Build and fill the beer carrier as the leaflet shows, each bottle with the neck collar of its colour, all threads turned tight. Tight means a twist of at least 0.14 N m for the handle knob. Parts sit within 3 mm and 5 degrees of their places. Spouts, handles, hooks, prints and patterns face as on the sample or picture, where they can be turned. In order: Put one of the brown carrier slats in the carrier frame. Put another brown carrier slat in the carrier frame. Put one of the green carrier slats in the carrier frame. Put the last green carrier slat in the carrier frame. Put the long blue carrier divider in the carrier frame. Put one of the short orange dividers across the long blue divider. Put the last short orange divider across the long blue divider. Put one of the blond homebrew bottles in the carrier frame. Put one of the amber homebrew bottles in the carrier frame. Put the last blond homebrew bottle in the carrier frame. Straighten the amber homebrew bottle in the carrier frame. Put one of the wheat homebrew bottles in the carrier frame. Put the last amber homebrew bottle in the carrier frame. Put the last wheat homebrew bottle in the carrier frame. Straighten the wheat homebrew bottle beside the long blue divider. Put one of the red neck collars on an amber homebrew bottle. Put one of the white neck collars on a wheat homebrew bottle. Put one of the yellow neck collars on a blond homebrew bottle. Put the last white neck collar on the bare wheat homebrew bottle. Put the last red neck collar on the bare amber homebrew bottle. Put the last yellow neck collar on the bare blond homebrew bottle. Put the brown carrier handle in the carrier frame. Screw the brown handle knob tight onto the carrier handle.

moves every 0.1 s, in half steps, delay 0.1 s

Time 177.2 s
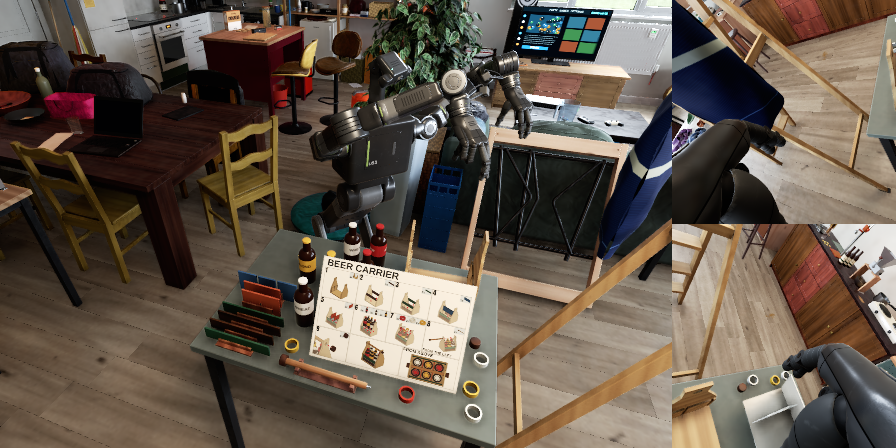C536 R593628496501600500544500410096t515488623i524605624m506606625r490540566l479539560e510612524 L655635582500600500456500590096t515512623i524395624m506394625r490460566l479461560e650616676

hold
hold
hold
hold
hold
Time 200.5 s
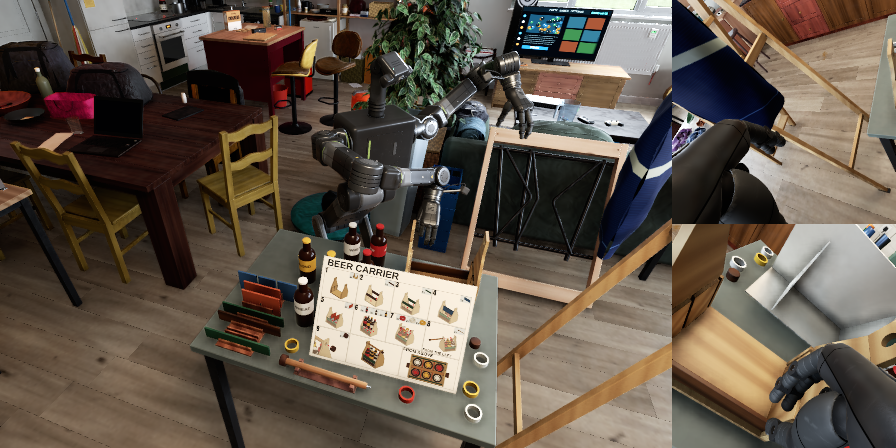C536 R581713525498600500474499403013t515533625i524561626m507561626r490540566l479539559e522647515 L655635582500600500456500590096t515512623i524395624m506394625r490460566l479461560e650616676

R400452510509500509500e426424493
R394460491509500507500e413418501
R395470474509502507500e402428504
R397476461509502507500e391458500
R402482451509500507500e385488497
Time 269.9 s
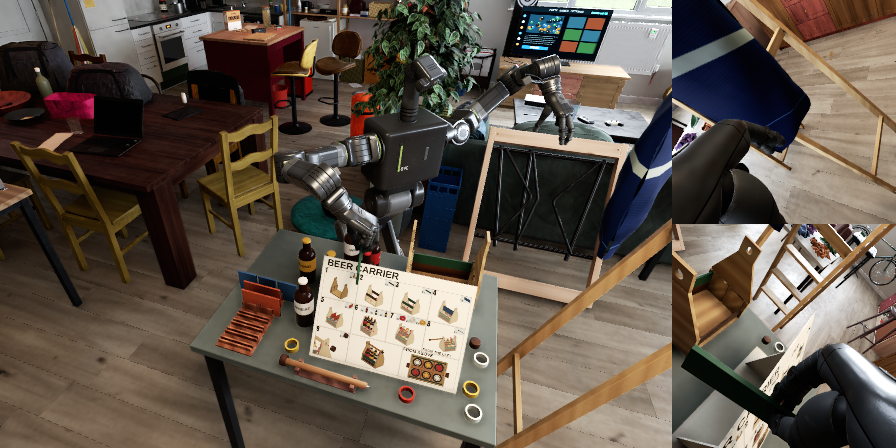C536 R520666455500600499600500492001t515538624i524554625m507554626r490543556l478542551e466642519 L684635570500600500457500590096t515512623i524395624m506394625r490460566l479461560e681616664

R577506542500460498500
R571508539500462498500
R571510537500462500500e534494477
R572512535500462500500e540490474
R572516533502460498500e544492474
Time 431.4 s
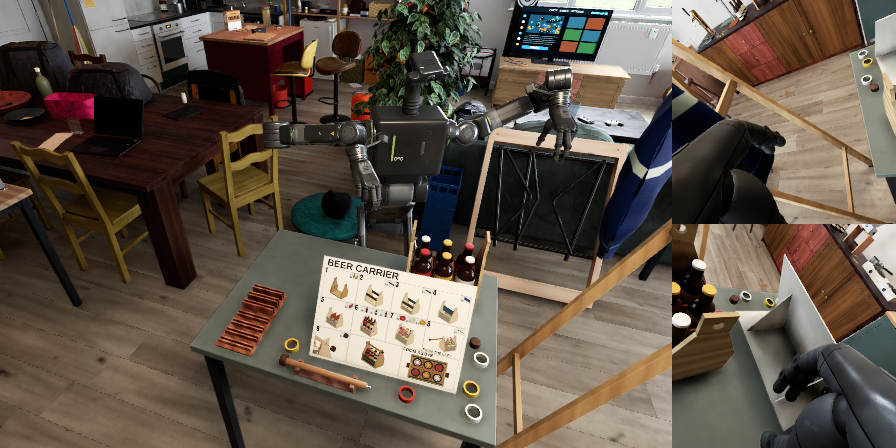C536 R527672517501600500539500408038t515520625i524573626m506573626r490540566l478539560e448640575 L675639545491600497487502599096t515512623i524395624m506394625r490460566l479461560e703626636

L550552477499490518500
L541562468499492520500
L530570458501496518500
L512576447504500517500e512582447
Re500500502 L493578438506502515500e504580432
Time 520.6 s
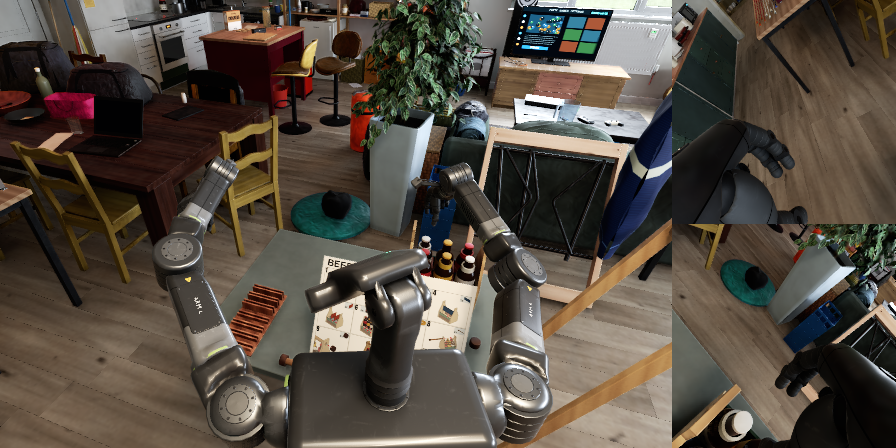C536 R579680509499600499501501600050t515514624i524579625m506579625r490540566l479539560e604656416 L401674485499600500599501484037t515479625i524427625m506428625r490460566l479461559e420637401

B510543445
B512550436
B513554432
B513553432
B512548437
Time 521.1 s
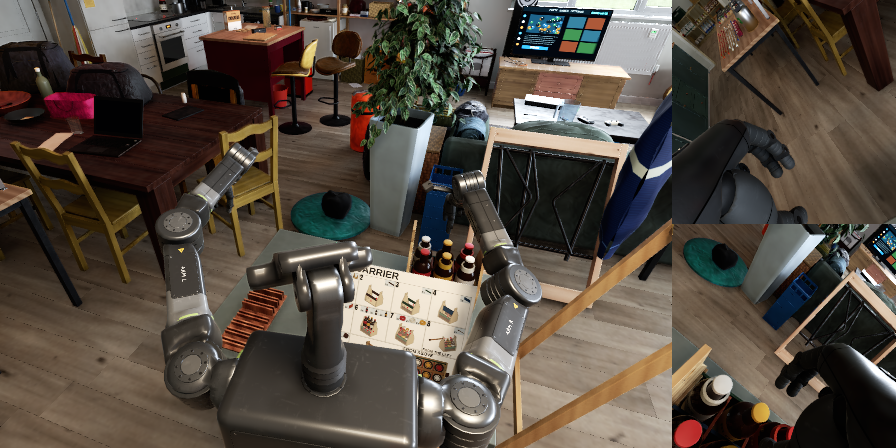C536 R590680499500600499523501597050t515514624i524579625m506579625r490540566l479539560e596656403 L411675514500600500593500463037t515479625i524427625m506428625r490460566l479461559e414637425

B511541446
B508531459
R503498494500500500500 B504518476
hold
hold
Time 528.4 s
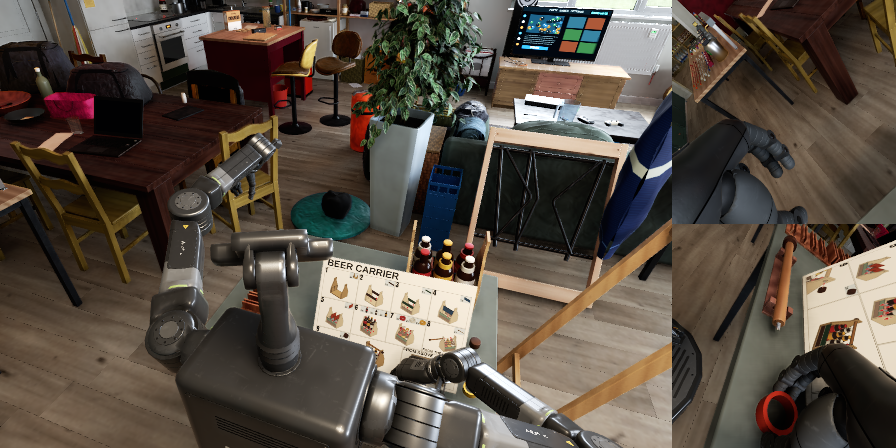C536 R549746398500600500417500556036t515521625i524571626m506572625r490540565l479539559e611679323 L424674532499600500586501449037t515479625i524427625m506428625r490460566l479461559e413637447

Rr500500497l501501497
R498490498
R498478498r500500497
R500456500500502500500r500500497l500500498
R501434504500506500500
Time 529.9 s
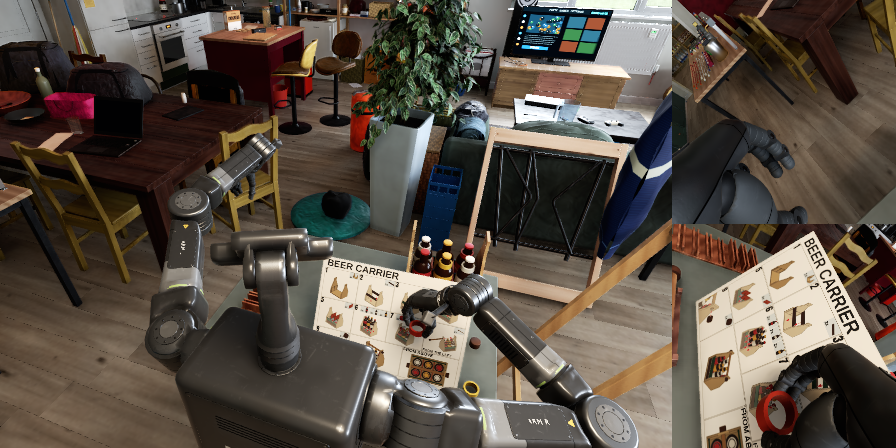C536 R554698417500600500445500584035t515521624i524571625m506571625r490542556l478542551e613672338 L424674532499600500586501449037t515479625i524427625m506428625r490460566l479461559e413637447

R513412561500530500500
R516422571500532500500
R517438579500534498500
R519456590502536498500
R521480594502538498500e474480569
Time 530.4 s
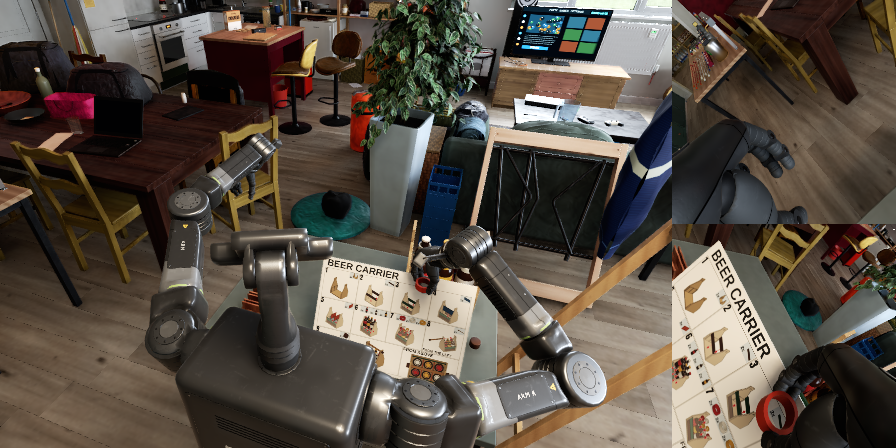C536 R558679432499600499467500595035t515521624i524571625m506571625r490542556l478542551e609667360 L424674532499600500586501449037t515479625i524427625m506428625r490460566l479461559e412637447

R523502592502538498500
R523518592502538498500
R523530592502536500500
R523540594502536500500
R524546597500534498500
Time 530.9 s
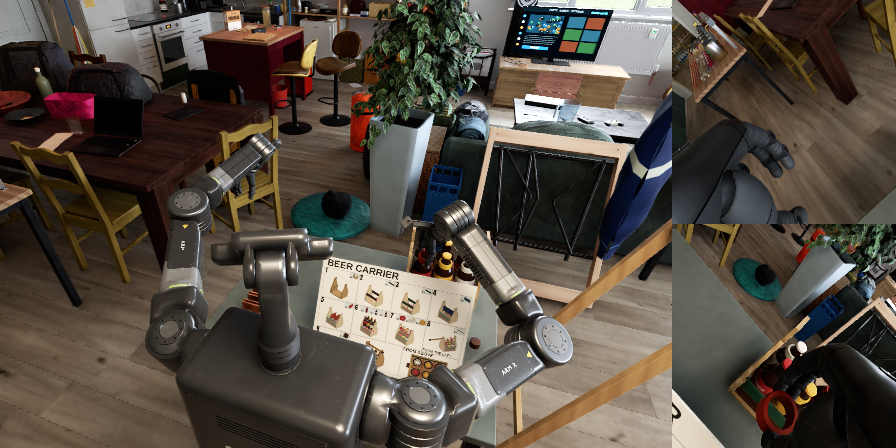C536 R564678460499600500504500600035t515521624i524571625m506571625r490542556l478542551e601665376 L424674532499600500586501449037t515479625i524427625m506428625r490460566l479461559e412637447

R525546595500534498500
R525546595502534498500
R521546588502534498500
R520542574502534498500
R516538555502528498500t500513498r500501500
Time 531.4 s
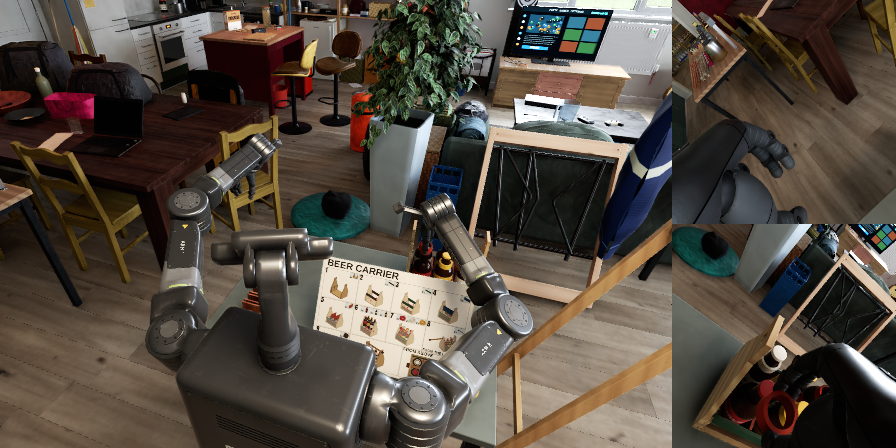C536 R570689485499600499535501594035t515521624i524571625m506571625r490542556l478542551e588666392 L424674532499600500586501449037t515479625i524427625m506428625r490460566l479461559e412637447

R511532534502520498500e471500522
R506524515502512498500
R504510503
hold
hold
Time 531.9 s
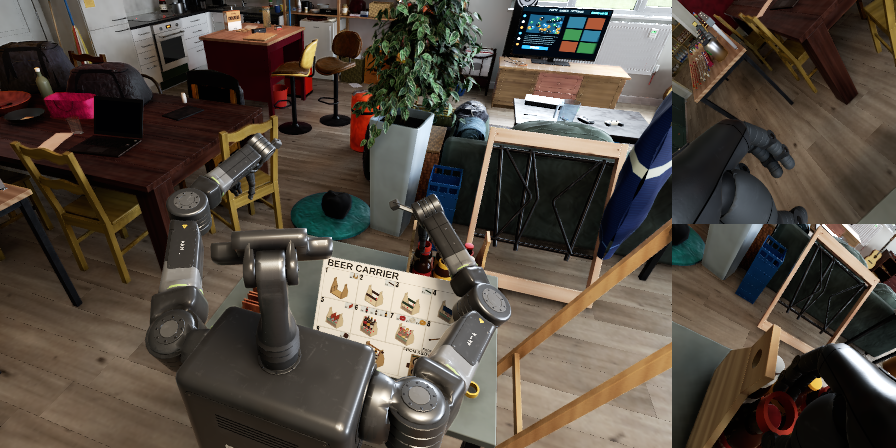C536 R572696494500600500550500587035t514521625i524570625m506571625r490543556l478542551e581666398 L424674532500600500586501449037t515479625i524427625m506428625r490460566l479461559e412637447

hold
R500498498
R500500498
R504508499
R508518497498500498500
R507520497
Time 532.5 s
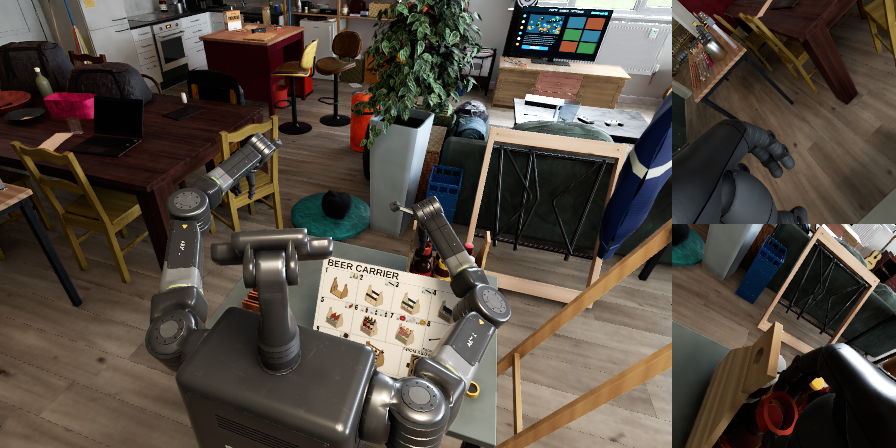C536 R573698494500600500550500587035t514521625i524570625m506571625r490543556l478542551e581667398 L424674532500600500586500449037t515479625i524427625m506428625r490460566l479461559e412637447

R502520498
R500524498
R501530496
R501532496
R500530498
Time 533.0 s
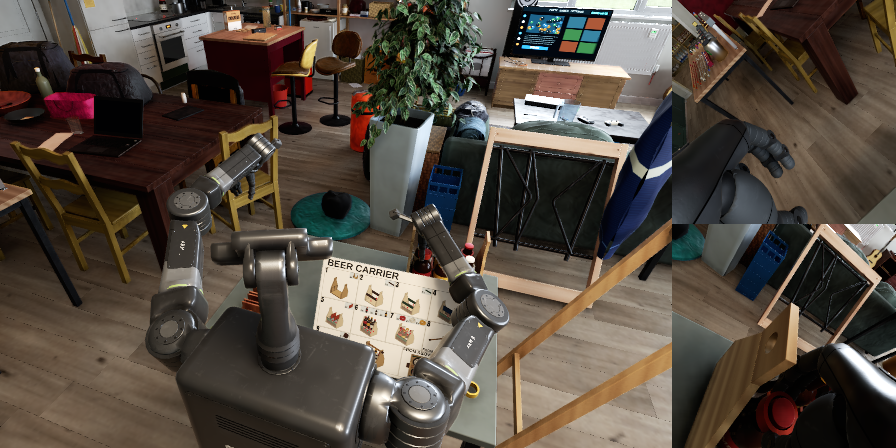C536 R573705494501600499550500587035t514521625i524570625m506571625r490543556l478542551e581670397 L424674532500600500586501449037t515479625i524427625m506428625r490460566l479461559e412637447

R500524498
R500516498
R501508496
hold
hold
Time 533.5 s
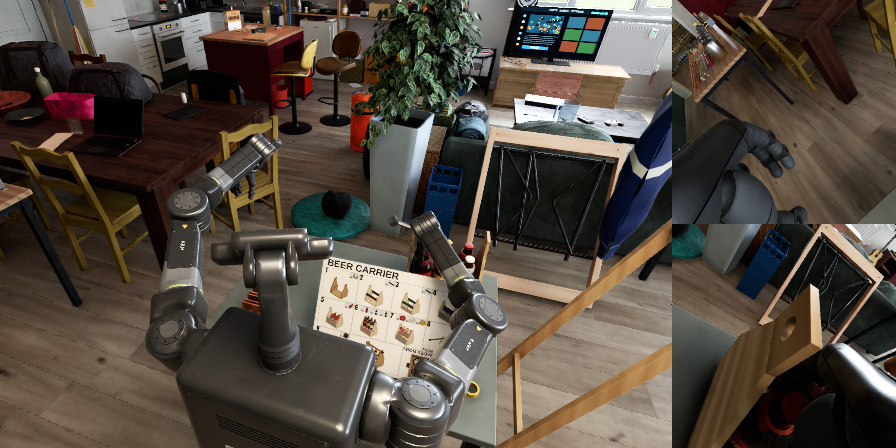C536 R573710494501600499550500587035t514521625i524570625m506571625r490543556l478542551e581673397 L424674532500600500586501449037t515479625i524427625m506428625r490460566l479461559e412637447

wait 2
R500498498t502514497i500494499
Rt501507499i500497500m500496499
Rt499500500i499500500m500499500
Rt500499500i499501500m500501500
Rt500499500i500502500m500502500
Rt500498500i500502500m500503500
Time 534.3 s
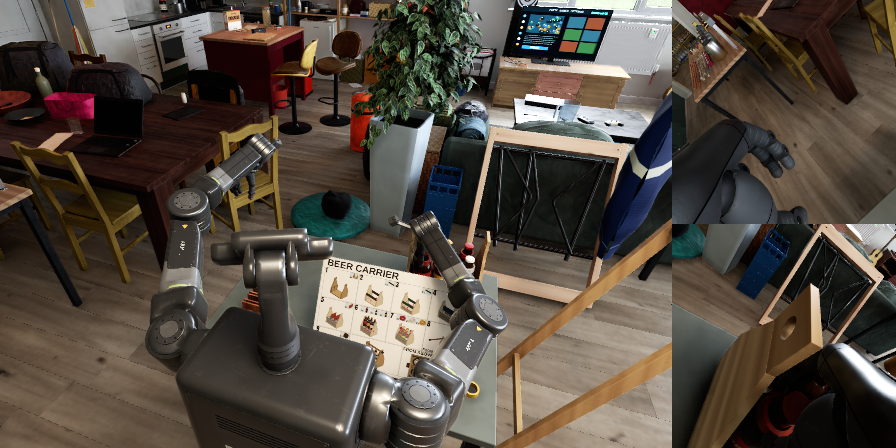C536 R573710494501600499550500587038t514519625i523571625m506572626r490543556l478542551e581673397 L424674532499600500586501449037t515479625i524427625m506428625r490460566l479461559e412637447

Rt500497500i500503500m500503500
Rt501494500i500507500m500507500r500498503l500499503
Rt501496500r500497504
Rt501498500r500498506l501498506
Rl501499503
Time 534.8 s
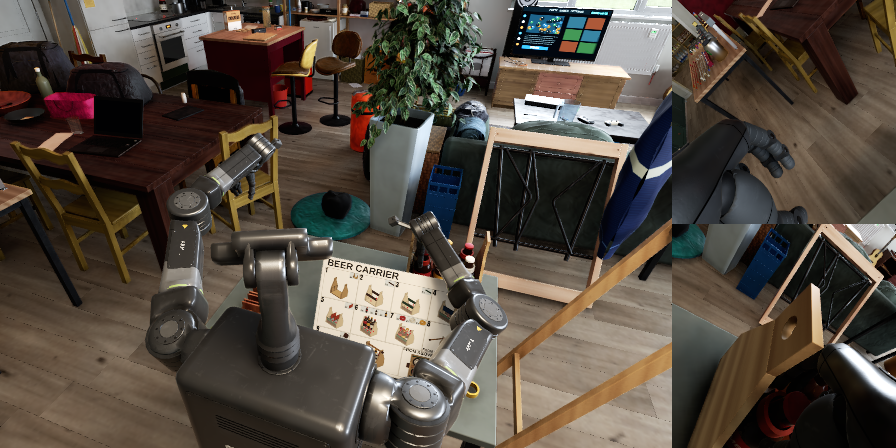C536 R573710494501600499550500587050t515514625i524578626m506579626r490541559l478541553e581673396 L424674532499600500586501449037t515479625i524427625m506428625r490460566l479461559e412637447

R500486498
R500466498r500500502l500500502
R508444489r500500502
R518428474500498500500r500500502
R537434453500496500500r500500502l500500502e545472468
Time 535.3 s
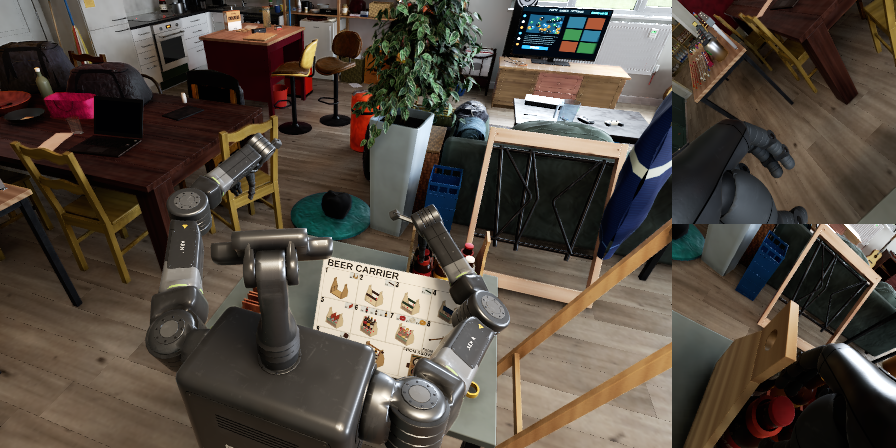C536 R574703493501600499550500587051t515514625i524579625m506580626r490540564l478540558e581671397 L424674532500600500586500449037t515479625i524427625m506428625r490460566l479461559e412637447

R555460427500494502500r500500502
R570490411500494502500
R574506408500494502500l501500501
R574514408500496500500
R570522409500496500500
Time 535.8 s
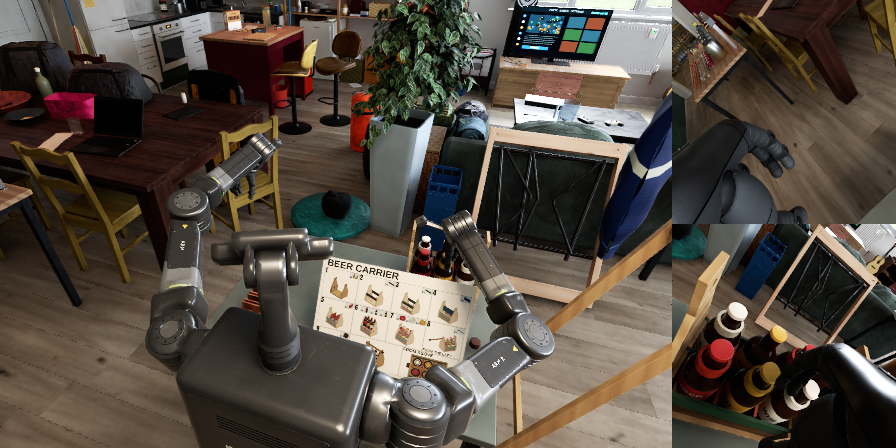C536 R590697473501600500545500589051t515514625i524579625m506580626r490540566l478539559e598670380 L424674532499600500586501449037t515479625i524427625m506428625r490460566l479461559e412637447

R564528408500494500500
R562532406500494502500
R552536405500494502500e535500396
R541540401500494500500e530492391
R525546399498494500500e522490390
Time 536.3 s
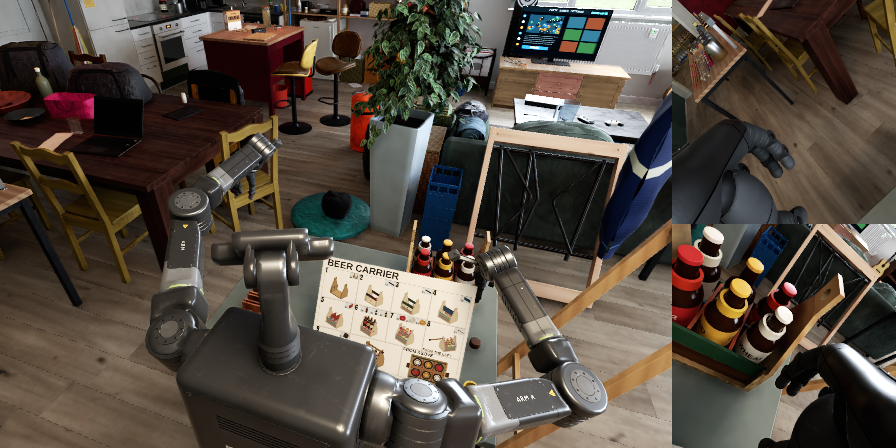C536 R605705449501600500541500591051t515514625i524579625m506580626r490540566l479539560e610673353 L424674532499600500586501449037t515479625i524427625m506428625r490460566l479461559e412637447

R505552400e513488395
R488554403500496502500e507480400
R474560403500494502500e502472405
R465558408500494500500e498468417
R459558407500496500500e495462426
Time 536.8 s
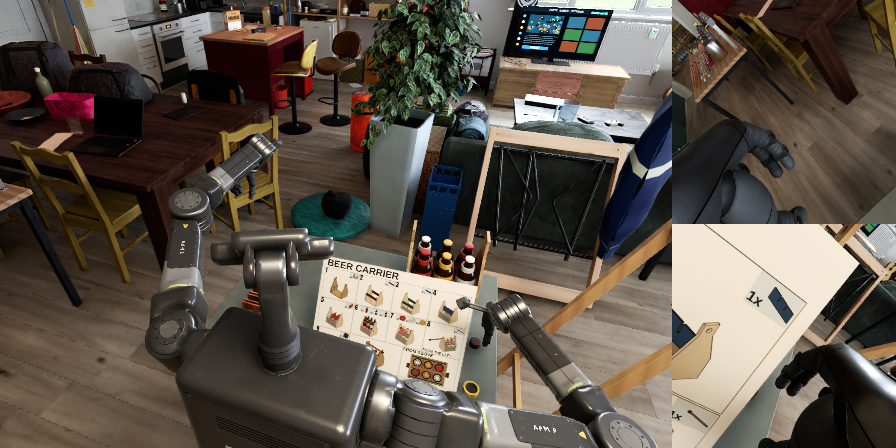C536 R604720423500600500537500593051t515514625i524579625m506580626r490540566l479539560e613668325 L424674531499600500586501449037t515479625i524427625m506428625r490460566l479461559e412637447

R458558413500496500500
R461558420500494502500
R467556435
R480546457
R491532478
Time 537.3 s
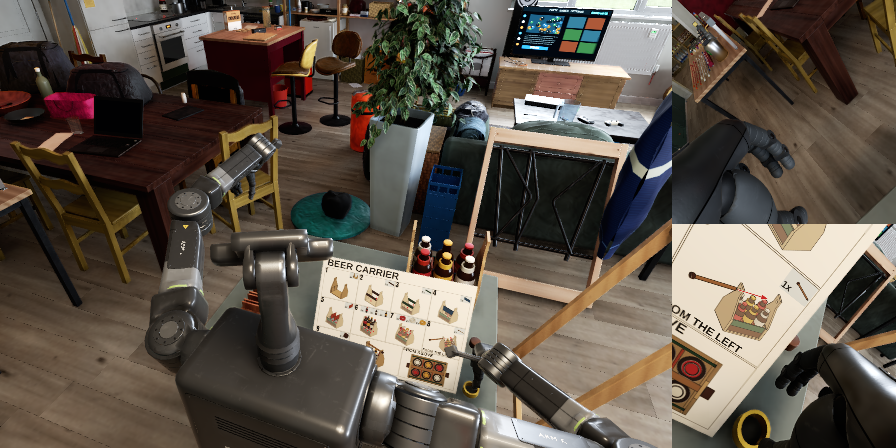C536 R595735403500600500533500594051t515514625i524579625m506580626r490540566l479539560e612659310 L424674531499600500586501449037t515479625i524427625m506428625r490460566l479461559e413637447

R495514493500498500500
hold
hold
hold
R500514500
R500532500498502500500
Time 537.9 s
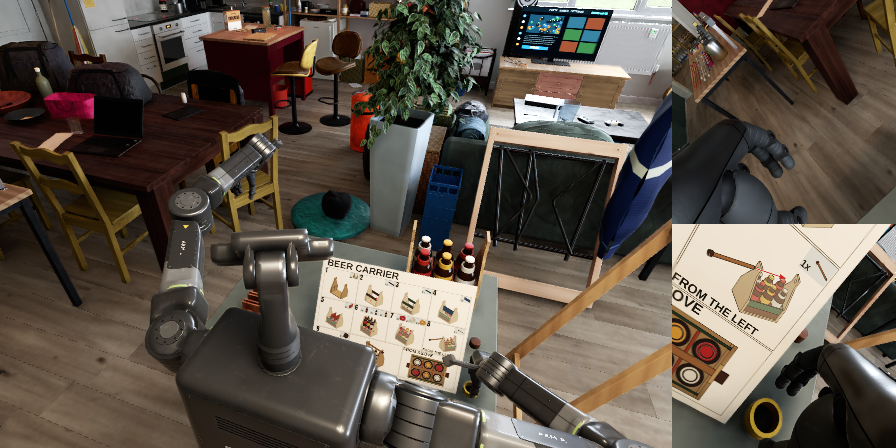C536 R594739401500600500532500595051t515514625i524579625m506580626r490540566l479539560e611659310 L424674531499600500586501449037t515479625i524427625m506428625r490460566l479461559e413637447

R498538498
R498530498
R498516500
hold
hold
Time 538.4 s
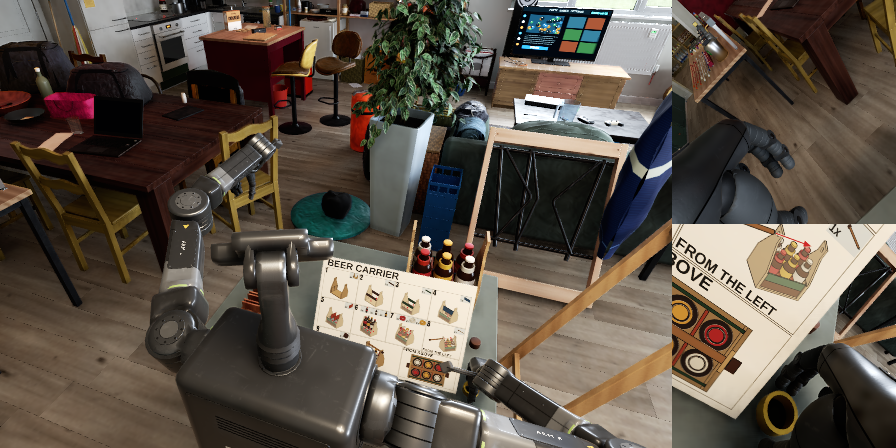C536 R594746402500600499533501594051t515514625i524579625m506580626r490540566l479539560e612663312 L424674532499600500586501449037t515479625i524427625m506428625r490460566l479461559e413637447

hold
Rt500505500i500495500m500495500
hold
Rt500505500i500495500m500495500
Rt500505500i500495500m500494500
Rt500505500i500494500m500495500
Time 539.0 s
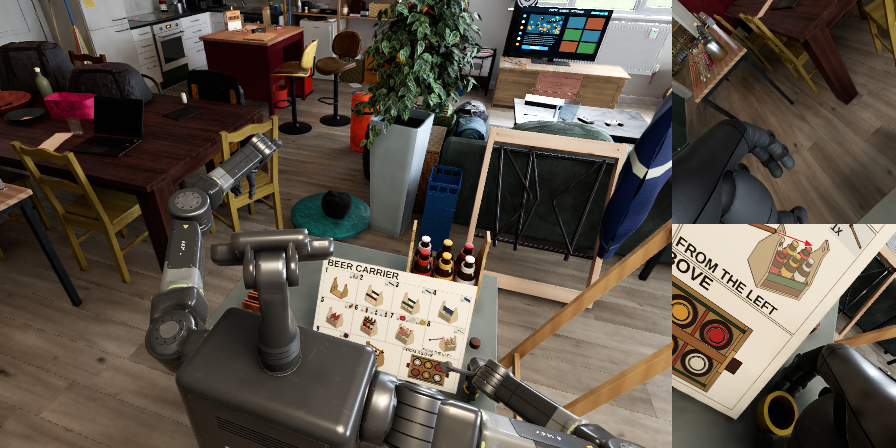C536 R594746402500600499533501594042t515518625i524574626m506575626r490540566l479539560e612663312 L424674532499600500586501449037t515479625i524427625m506428625r490460566l479461559e413637447

R500498498m500494500
Rt500503499i500499499m500499499
Rt501508498i499497499m500497498r500500499l500500499
Rt501514497i499495499m500496498r500500497l500500497
Rt501514497i499494499m500494498
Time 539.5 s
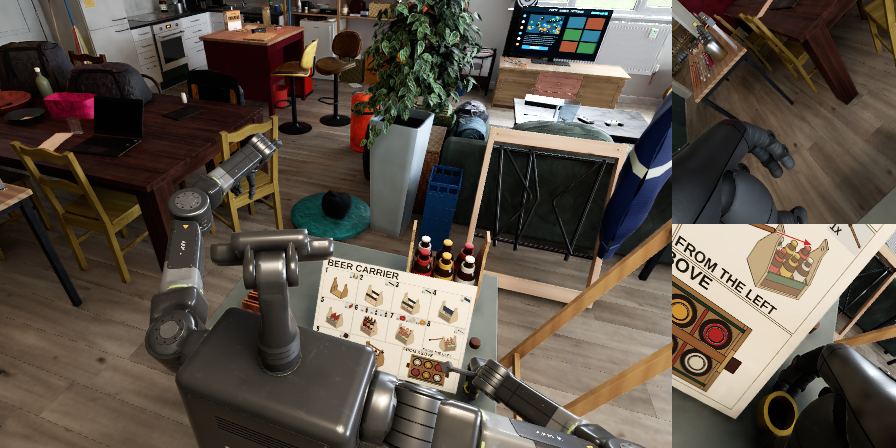C536 R594746402500600499533501594037t515519625i524571625m506572626r490540566l479539560e612663312 L424674531499600500586501449037t515479625i524427625m506428625r490460566l479461559e413637447

Ri499493499r500500497
Rr500500497l501501498
R498492500m500493499l501501498
R498480500r500500497l501501498
R498470500r500500497l500500498
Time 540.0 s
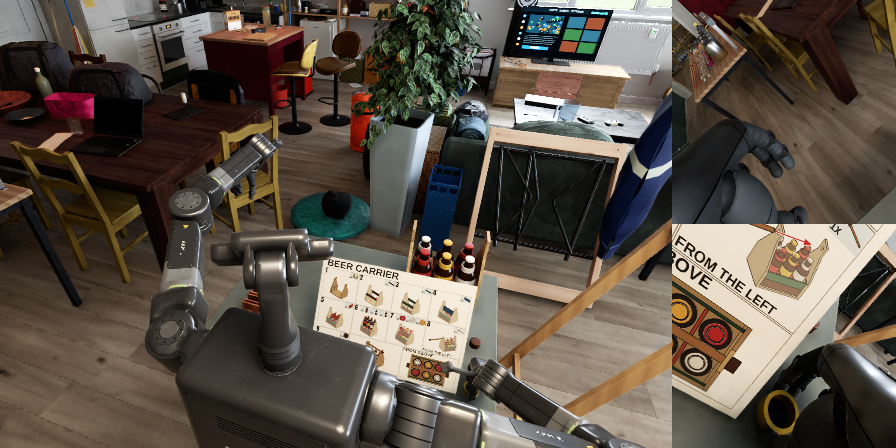C536 R594746402500600499533501594035t515521624i523572626m507572625r490540561l479540556e612663312 L424674531499600500586501449037t515479625i524427625m506428625r490460566l479461559e413637447

R498468498t500510498m499495498l500500498
R498474498t500508499i500495499r500501497l500500498
Rl500501498
R500494500t500509499m500496499
Rr500501499l500501499
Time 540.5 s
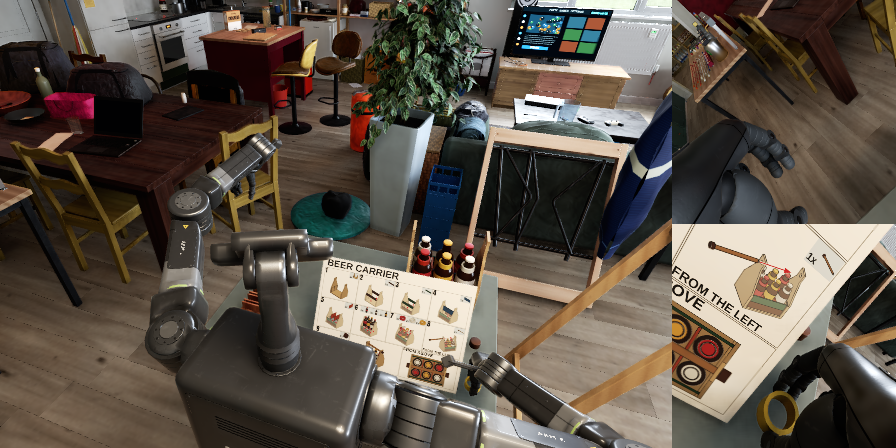C536 R594740402500600500533500594036t515520624i524571625m506571625r490541558l479541552e612660310 L424674531499600500586501449037t515479625i524427625m506428625r490460566l479461559e413637447

hold
R498488498
R498472498r499501499l500500499
R498448498
R498426500
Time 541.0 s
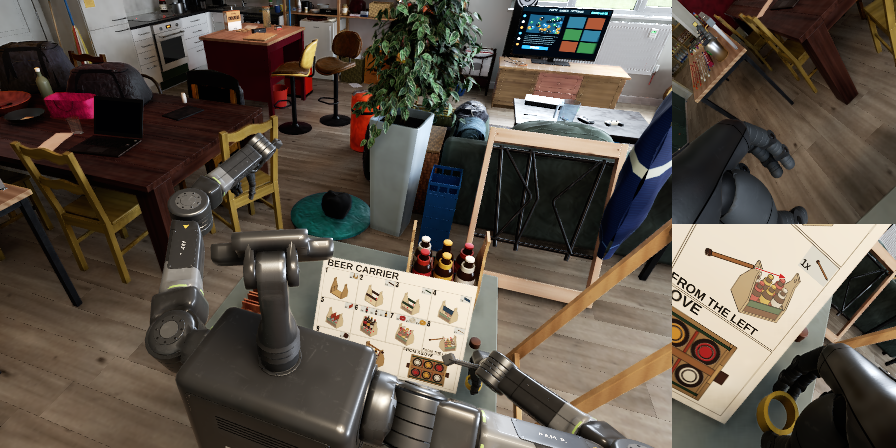C536 R594738402500600499533501594036t515520624i524571625m506571625r490542557l478542551e611659310 L424674532499600500586501449037t515479625i524427625m506428625r490460566l479461559e413637447

R498410500
R498400498
R498396498
R500396498
R498396500t501511498i499495499r500501500
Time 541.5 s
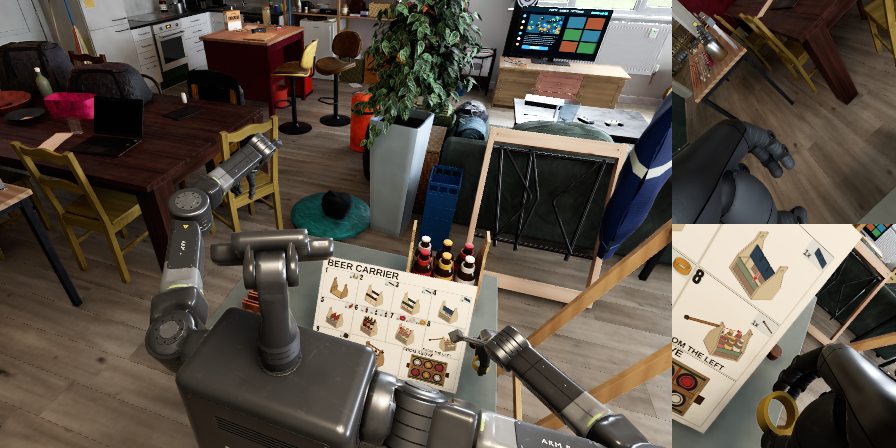C536 R594715401500600500533500594036t515520624i524571625m506571625r489542556l478542551e610651304 L424674531499600500586501449037t515479625i524427625m506428625r490460566l479461559e413637447

R498398500t501513498i499494499m500495499e499502494
R498398500t501514497m500494498
R500396500
R500400498
R498408498i499493498
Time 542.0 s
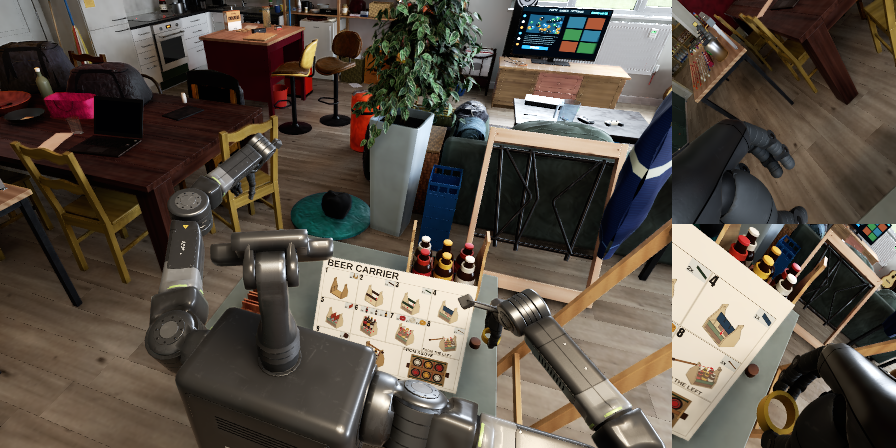C536 R594688401500600500533500594035t515521624i524571626m506571625r490543556l478542551e609651304 L424674531499600500586501449037t515479625i524427625m506428625r490460566l479461559e413637447

R498422500
R498442500
R500466500
R498486500t501509498i500495499m500496499
hold
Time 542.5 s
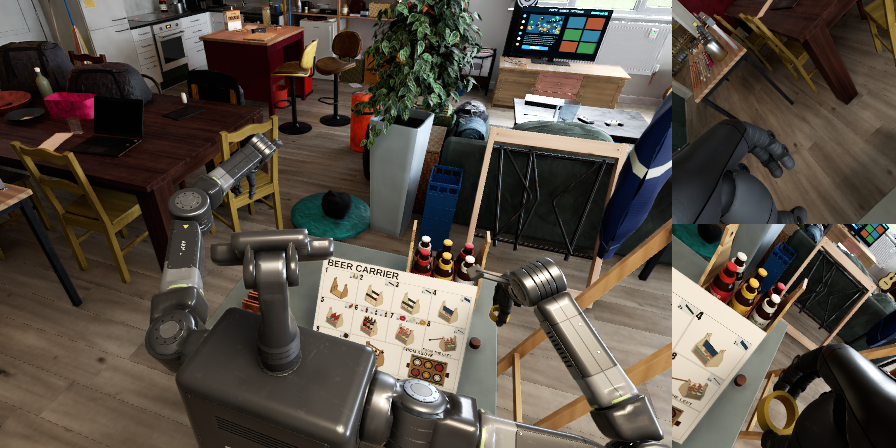C536 R594670401500600499533501594035t515521624i523571625m506571625r490543556l478542551e612655312 L424674532499600500586501449037t515479625i524427625m506428625r490460566l479461559e413637447

R498498498
hold
B501502504
B502509516
B503518533
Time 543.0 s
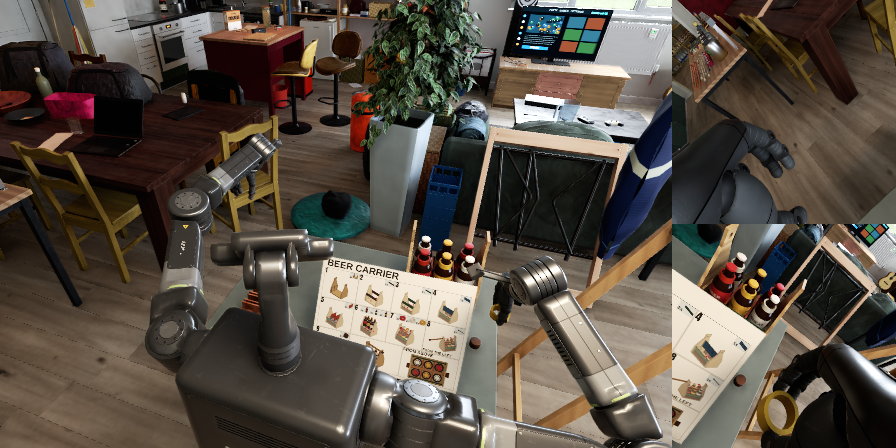C536 R594670401500600500533501594036t515520624i524571625m506571625r490543556l478542551e612655313 L424674531499600500586501449037t515479625i524427625m506428625r490460566l479461559e412637447

B504527548
B505534560
B506539567
B506539568
B506537565
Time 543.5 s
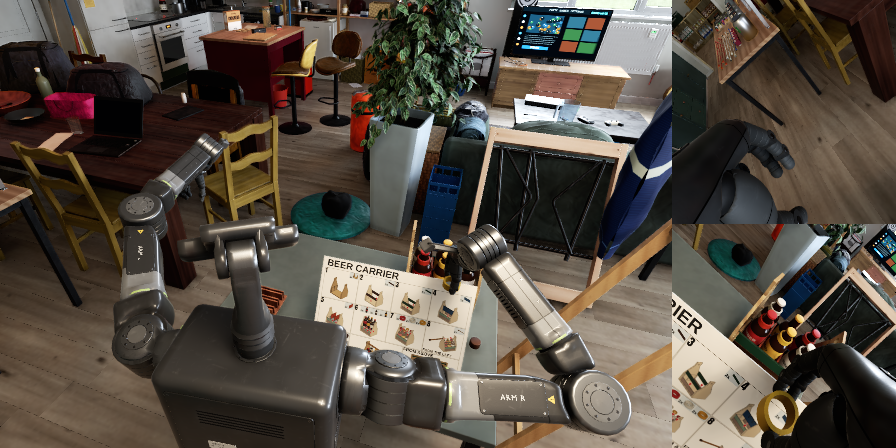C536 R568670429500600500515501599036t515520624i524571625m506571625r490543556l478542551e603655345 L377675525499600500594501466037t515479625i524427625m506428625r490460566l479461559e381637440

B505532557
B504525544
B502515528
B501506512
hold
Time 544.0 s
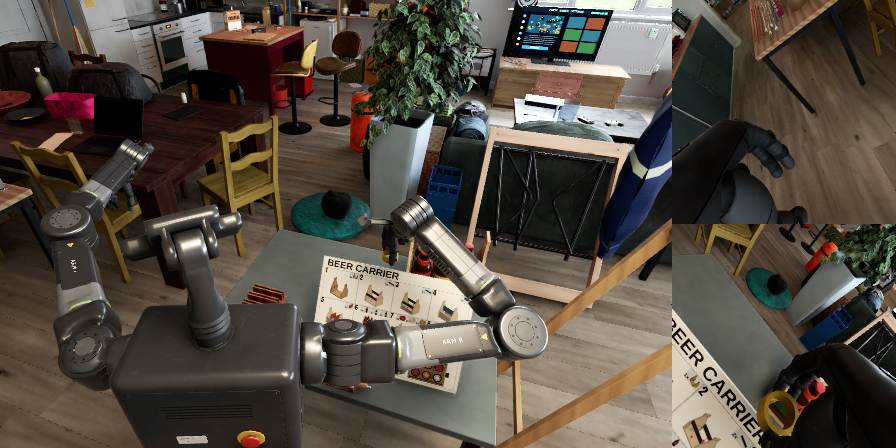C536 R536670450501600499496501600036t515521624i524571625m506571625r490543556l478542551e587655374 L330675509500600500599500484037t515479625i524427625m506428625r490460566l479461559e351637426

hold
hold
hold
hold
hold
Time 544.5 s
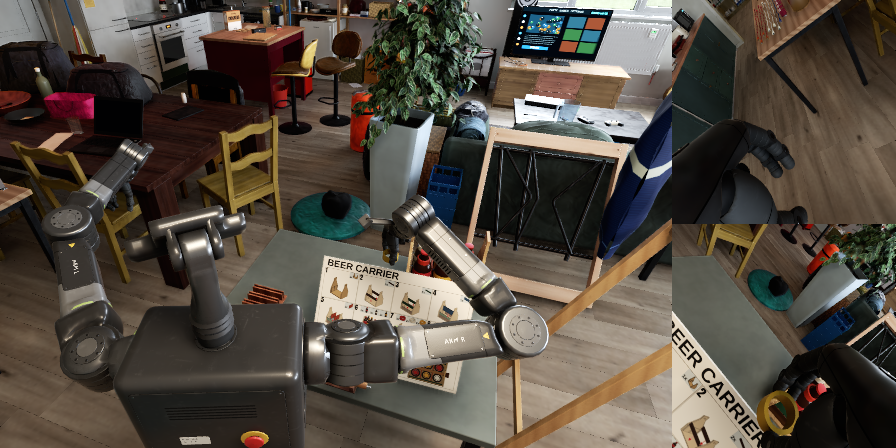C536 R537670451500600499496501600036t515520624i524571625m506571625r490543556l478542551e587655374 L332674509499600500599501484037t515479625i524427625m506428625r490460566l479461559e351637426

hold
hold
R513504510500502500500
R527510524500504500500
R544516543500506500500
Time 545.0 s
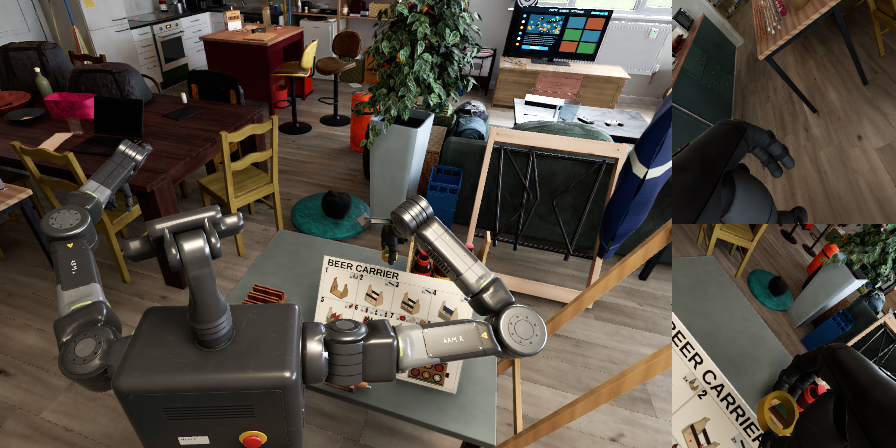C536 R537671452500600499496501600036t515520624i524571625m506571625r490543556l478542551e587655375 L331674509499600500599501484037t515479625i524427625m506428625r490460566l479461559e351637426

R559522555500510502500
R569526565500510502500
R573528569500510500500t501511499
R571528569502510500500t501512498i499494499m500495499
R573528569502512500500t501513498i499493499
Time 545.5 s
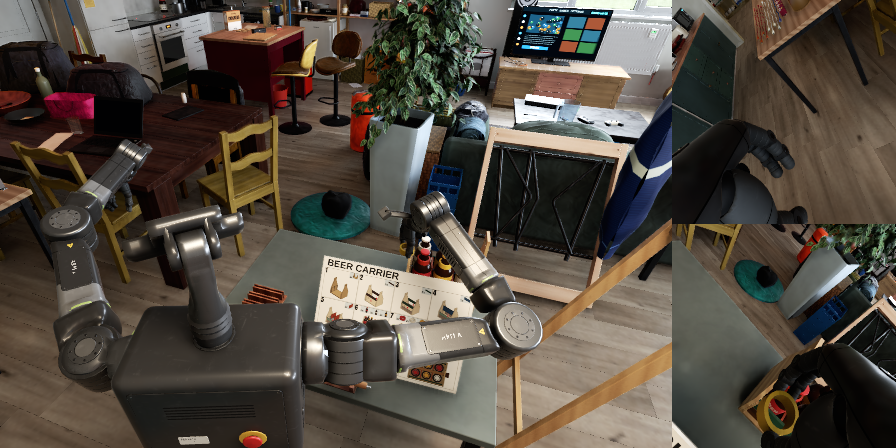C536 R551676465499600499503501600036t515521624i524571625m506571625r490543556l478542551e586658378 L331674509499600500599501484037t515479625i524427625m506428625r490460566l479461559e351637426

R571526567502512500500
R571526569502512500500m500494498
R573528569500512500500
R571528569500510498500
R571528569502510498500
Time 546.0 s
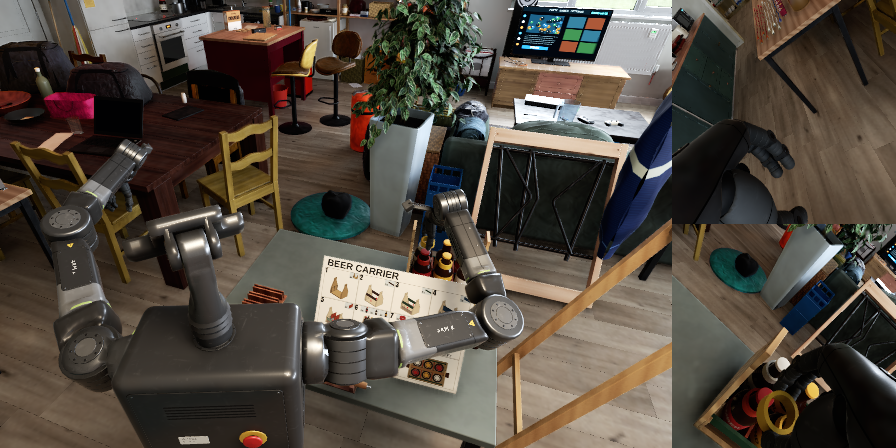C536 R573685485497600499514502599035t515521624i524571625m506571625r490543556l478542551e583665390 L331674509499600500599501484037t515479625i524427625m506428625r490460566l479461559e351637426

R569526567502512500500
R565528564502512500500
R558528559500510500500
R540524542500508498500
R525520524
